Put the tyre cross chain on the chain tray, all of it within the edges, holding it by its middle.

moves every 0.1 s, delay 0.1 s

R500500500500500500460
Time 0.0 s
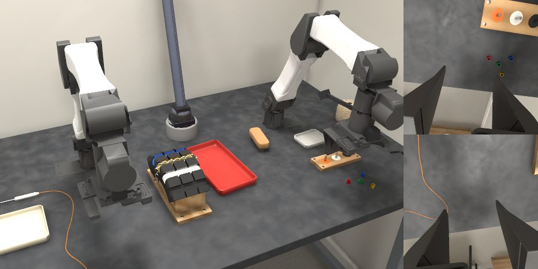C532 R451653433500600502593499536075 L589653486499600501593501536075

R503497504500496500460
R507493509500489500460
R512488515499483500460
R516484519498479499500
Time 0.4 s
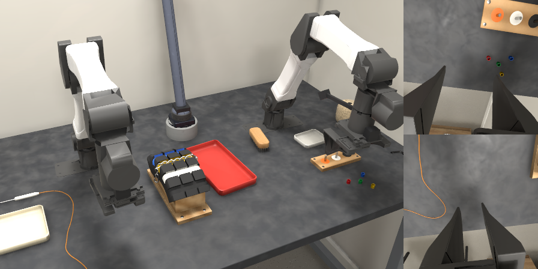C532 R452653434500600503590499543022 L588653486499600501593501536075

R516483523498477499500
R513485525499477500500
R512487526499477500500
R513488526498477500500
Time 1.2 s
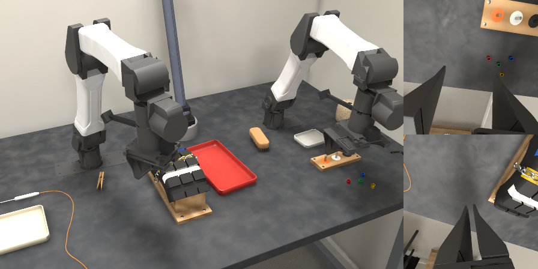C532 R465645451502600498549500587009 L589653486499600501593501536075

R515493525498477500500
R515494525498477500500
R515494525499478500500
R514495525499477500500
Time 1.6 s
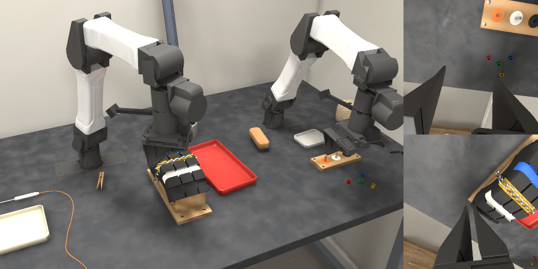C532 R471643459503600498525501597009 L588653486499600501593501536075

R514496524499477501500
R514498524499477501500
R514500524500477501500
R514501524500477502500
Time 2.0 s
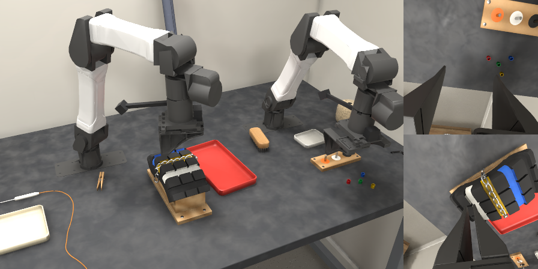C532 R477642467503600498497502600009 L588653486499600501593501536075

R514503524500478502500
R513506524501478503500
R509510519501481503500
R506513513501485503500
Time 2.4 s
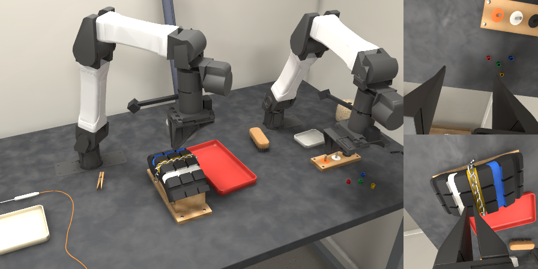C532 R483643476502600499469501595009 L588653486499600501593501536075

R503513507500490502500
hold
hold
hold
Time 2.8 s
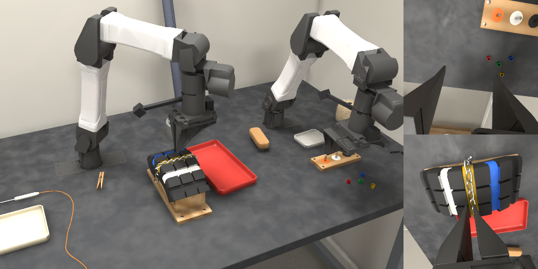C532 R484646478500600500459500591009 L589653486499600501593501536075

R498504500500503500500
R496506499500506499500
R496506499499506499500
R497504499499504499500
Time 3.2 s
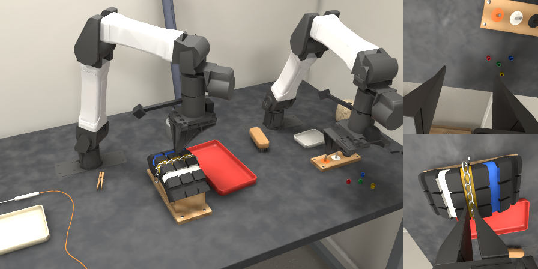C532 R483648478500600500463500593009 L589653486499600501593501536075

R498501499499503499500
hold
hold
R500506498500501499500
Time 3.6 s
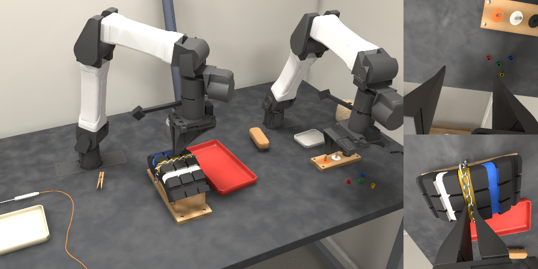C532 R483649479500600500465500594009 L588653486499600501593501536075

R501513499500500500500
R500515500
R500513500
R499513499
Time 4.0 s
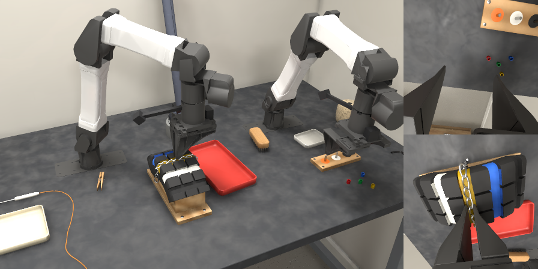C532 R483653479500600500465500594009 L588653486499600501593501536075

R499511499
R499508500
R499505500
hold
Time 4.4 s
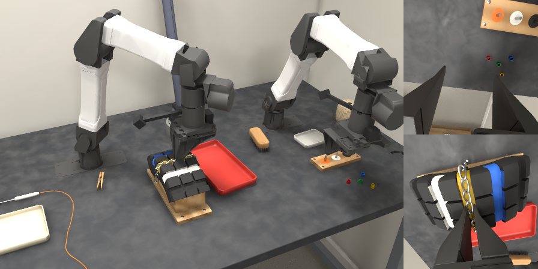C532 R483655479500600500465500594009 L588653486499600501593501536075

hold
R499505500500500501491
hold
hold
hold
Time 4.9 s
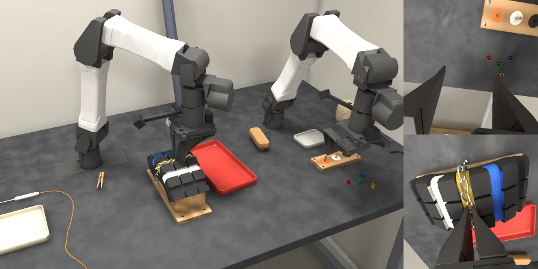C532 R483655479500600500465500594006 L588653486499600501593501536075

R499499499500500499500
R499488498499500498500
R500473498497500494500
R504455497494500488500
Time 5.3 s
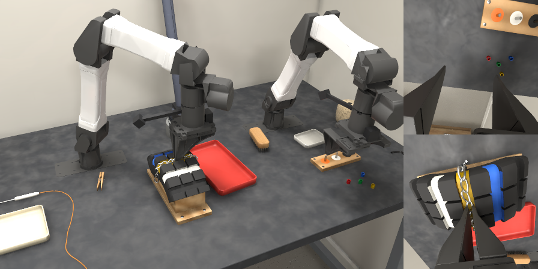C532 R483653479501600500465500594006 L589653486499600501593501536075

R507444497492502484500
R508442499492507482500
R511448504494510483500
R516456508496512483500
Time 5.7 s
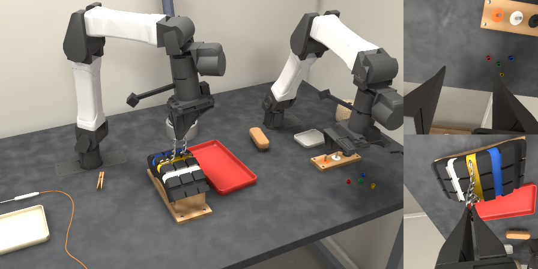C532 R486636478518598492471513595006 L588653486499600501593501536075

R523467511498512483500
R529478514501511483500
R535487517503511484500
R539494518505511487500
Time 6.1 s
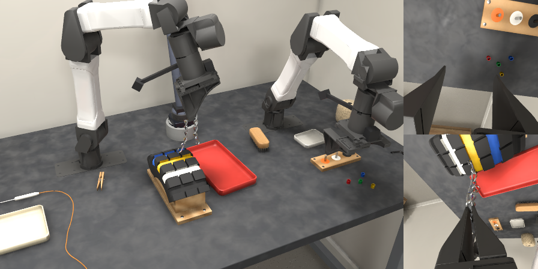C532 R494627482535593488489517598006 L589653486499600501593501536075

R539504518507511494500
R539514519509511502500
R537524519510512506500
R533532518510513505500
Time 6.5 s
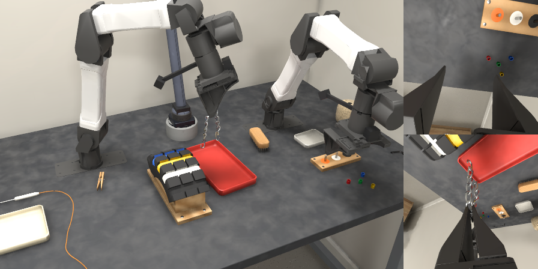C532 R508629489538592490505508600006 L588653486499600501593501536075

R526537515509513503500
R520536512507512502500
R513534510506509504500
R507529509505507506500
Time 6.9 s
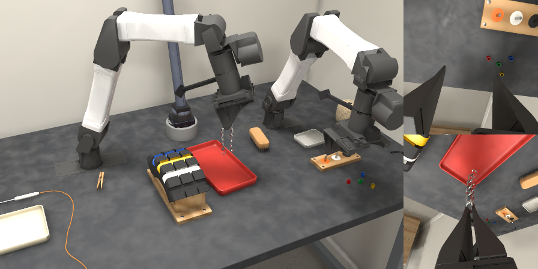C532 R516641493533594494521499598006 L589653486499600501593501536075

R504522506503504506500
R502514504502502504500
hold
R501504503
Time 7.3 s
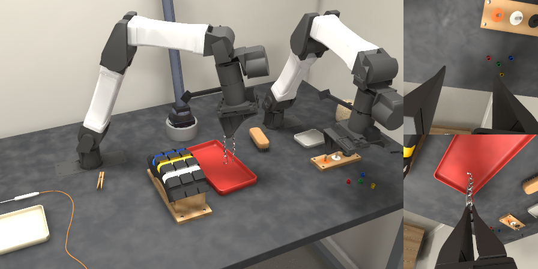C532 R517647495528596495526497596006 L589653486499600501593501536075

hold
hold
hold
hold
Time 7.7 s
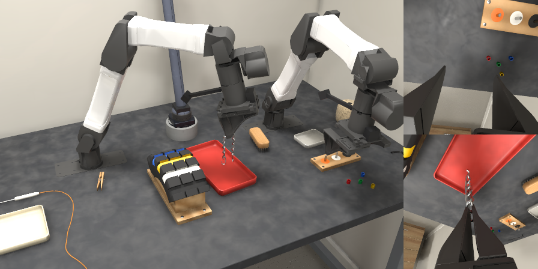C532 R517647495528596495526497596006 L589653486499600501593501536075

R501505503
R500514505501501504500
R498525507502501509500
R494535513503502513500
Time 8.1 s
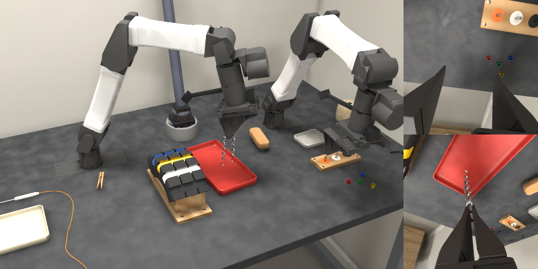C532 R518649495526597496527497596006 L589653486499600501593501536075

R489539518504502515500
R484539523503502516500
R481538526503502516500
R480537527502502513500
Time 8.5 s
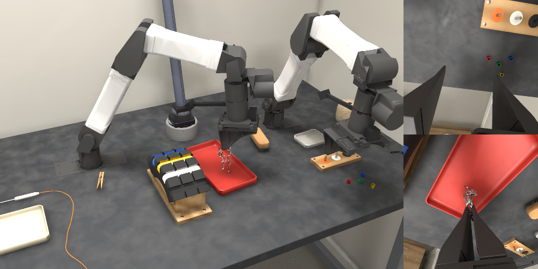C532 R514662501509600499530498596006 L589653486499600501593501536075

R480535527
R483533524
R487529519
R492520513
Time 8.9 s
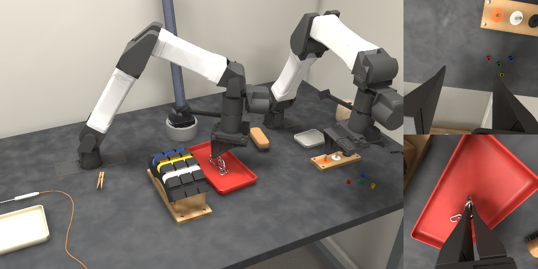C532 R508675510499600500531500595006 L589653486499600501593501536075

R497512508
R497510506
hold
hold
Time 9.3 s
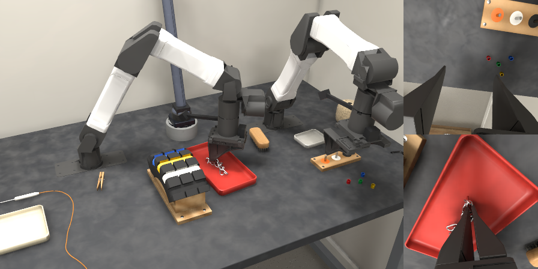C532 R507677512501600500531500595006 L588653486499600501593501536075

hold
R497509505501499502518
hold
hold
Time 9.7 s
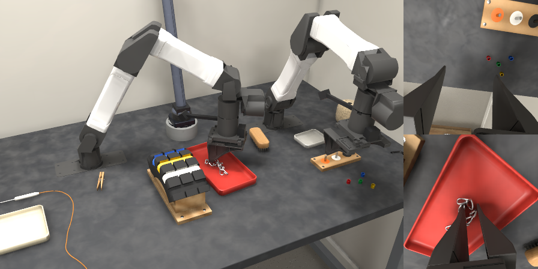C532 R507677513501600501531499595024 L589653486499600501593501536075

R497509502499500502500
R497508502
R497500502
R497488502
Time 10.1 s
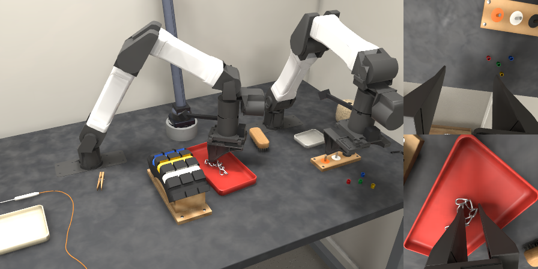C532 R507677513501600500531500595024 L588653486499600501593501536075

R498470502
R502452502
R504446503
R503450502
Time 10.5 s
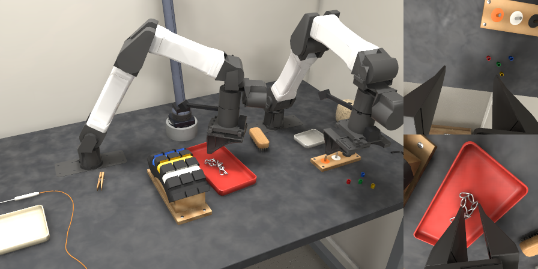C532 R506667512497600500531501595024 L589653486499600501593501536075

R501464502
R500478502
hold
hold
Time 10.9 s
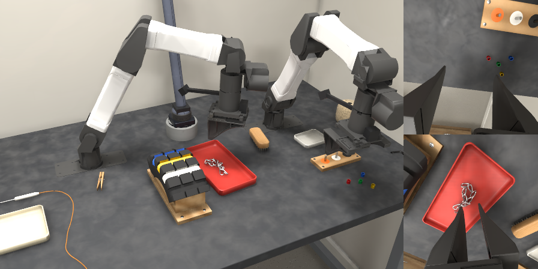C532 R506658513498600500531501595024 L589653486499600501593501536075

hold
hold
hold
hold
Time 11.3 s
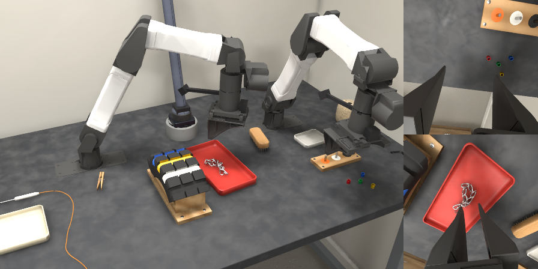C532 R506658513498600500531501595024 L589653486499600501593501536075

hold
hold
hold
hold
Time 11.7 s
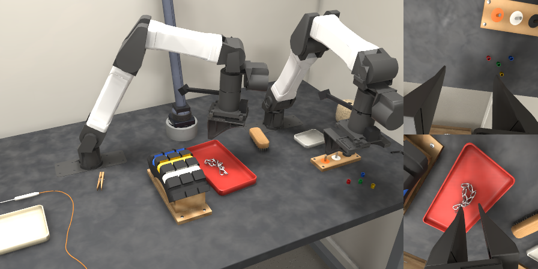C532 R506658513498600500531501595024 L589653486499600501593501536075

done
